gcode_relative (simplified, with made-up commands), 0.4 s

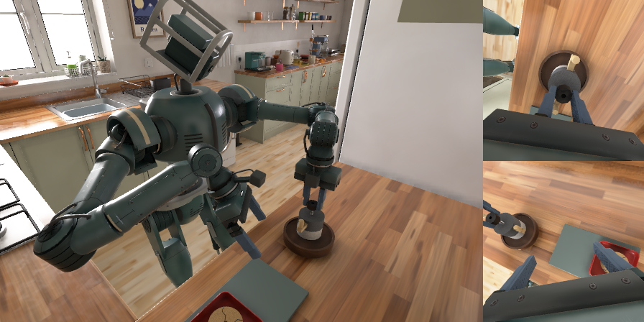R 458 -158 170, 45 29 -84, 54 -84 0, 110. L 479 65 139, 0 0 -100, 99 12 0, 29. Base. Camera 738 -527 596, -59 66 -47, 74 67 0

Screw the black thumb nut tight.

T2 G91 G1 X0.8 Y0.2 Z-9.2 A0.0 B0.0 C0.0 S0.0
